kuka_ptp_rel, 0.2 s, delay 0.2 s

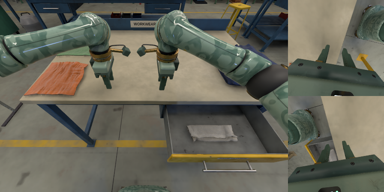R joints 89 20 -69 91 127 -134 27, 529 -71 920, 0 1 -100, 100 0 0, 40. L joints 100 32 -86 93 126 -115 9, 545 149 911, 0 1 -100, -100 0 0, 41. Torso joints 237. Base. Head 0 52. Camera 186 2 1265, 62 0 -78, 0 -100 0

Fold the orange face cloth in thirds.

R: PTP_REL {A1 0.12, A2 -0.04, A3 -0.11, A4 0.15, A5 0.09, A6 0.00, A7 0.23}
L: PTP_REL {A1 0.02, A2 0.21, A3 0.03, A4 0.30, A5 0.00, A6 0.03, A7 0.07}
SET_base({forward -0.1, left 7.6, turn_left 0.00})
